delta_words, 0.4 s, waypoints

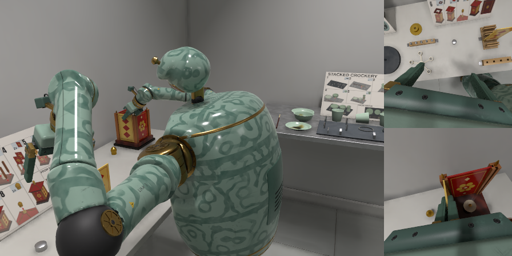R -361 483 1548, -65 69 32, 44 0 90, 3. L -316 321 637, -39 90 19, 69 15 71, 110. Base. Camera 649, -1 33 94, 100 2 0

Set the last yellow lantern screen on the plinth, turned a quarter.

R down 1 open 19 L right 0 B500500500
